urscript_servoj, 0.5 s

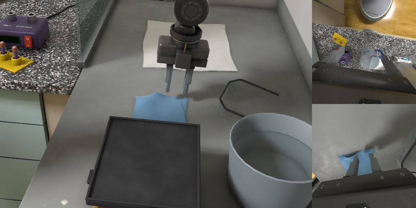R joints -46 126 -1 64 -48 47 -92, 442 -714 41, -1 6 -100, 15 -99 -6, 32. L joints 149 -16 -124 81 -41 63 -162, 449 -85 272, 0 0 -100, 0 100 0, 110. Torso joints 692. Camera -335 -761 557, 80 10 -59, 16 -99 5
servoj([-0.8087, 2.1961, -0.0213, 1.1245, -0.8439, 0.8122, -1.5978]) # right
rq_move(180) # right
servoj([2.6043, -0.2719, -2.1624, 1.4106, -0.7196, 1.1045, -2.8317]) # left
rq_move(0) # left
set_torso([0.692])

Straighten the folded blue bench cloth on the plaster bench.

servoj([-0.9041, 2.1837, 0.0031, 1.0628, -0.7841, 0.8319, -1.5911]) # right
servoj([2.6035, -0.2726, -2.1633, 1.4093, -0.7194, 1.1056, -2.8323]) # left
